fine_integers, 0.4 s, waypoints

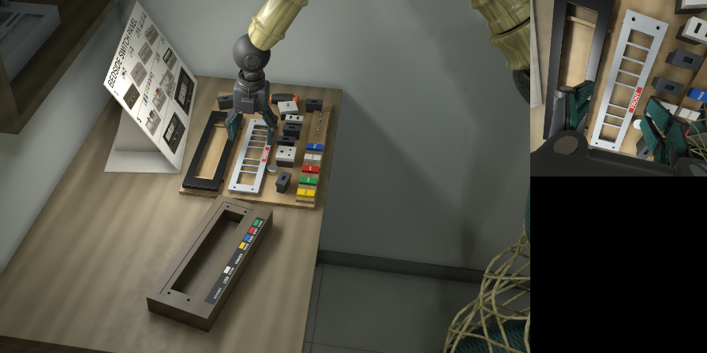R 598 -596 864, 1 -1 -100, -86 52 -1, 85. Base. Camera 1052 649 1868, -28 -70 -65, -93 36 0
59849,-59584,86428,-15407,27310,-188,8495,0,0,0

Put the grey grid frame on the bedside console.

59814,-59538,84054,-15401,27299,-206,8491,-7,0,2
